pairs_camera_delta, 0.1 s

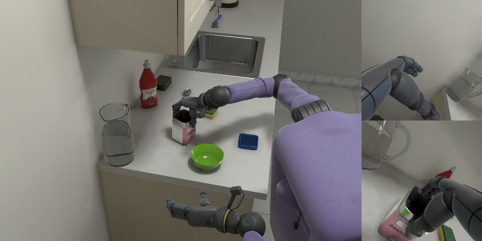R 16 -8 1431, -20 70 69, -74 -57 36, 70, tips 17 -2 106, 26 83 107, 7 83 107. L 16 219 1044, -37 -28 89, 92 -23 32, 83, tips 17 11 104, 26 -92 107, 7 -92 107. Camera 929, 0 -81 -58

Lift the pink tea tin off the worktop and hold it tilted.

R: position x=-1 y=-7 z=-5 rotation rx=+0.1 ry=-0.1 rz=+0.1 grip=-15 thumb thumb_x=+1 thumb_y=+34 thumb_z=-2 index index_x=+0 index_y=-25 index_z=-2 middle middle_x=+0 middle_y=-14 middle_z=+0 | L: position x=+0 y=+0 z=+0
